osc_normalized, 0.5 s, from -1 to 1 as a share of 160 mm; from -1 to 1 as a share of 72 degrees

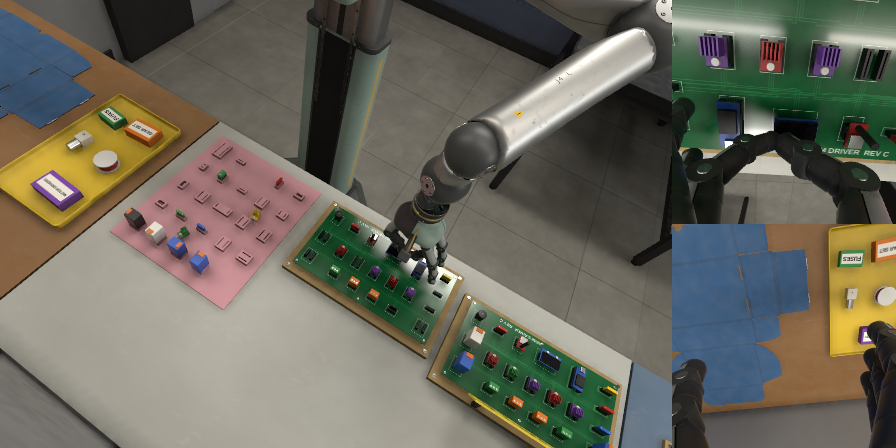R 536 -447 334, 0 0 -100, 0 100 0, 126, tips 0 -75 145, 23 74 147, 0 74 147, -23 74 147. L 350 455 52, -1 -1 -100, 6 -100 1, 0, tips 0 2 139, 23 -77 145, 0 -10 143, -23 -77 145. Base. Camera 795 485 728, -51 -21 -84, -56 82 13

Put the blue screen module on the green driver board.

[-0.002, -0.002, 0.000, 0.000, 0.000, 0.000, -1.00, 0.000, 0.000, 0.000, 0.000, 0.000, 0.000, 0.000, 0.000, 0.000, 0.000, 0.000, 0.000, -0.001, -0.003, 0.002, 0.000, 0.000, 0.000, 0.77, 0.000, 0.103, 0.057, 0.000, -0.153, -0.100, 0.000, -0.198, 0.102, 0.000, -0.155, -0.099, 0.000, 0.000, 0.000]
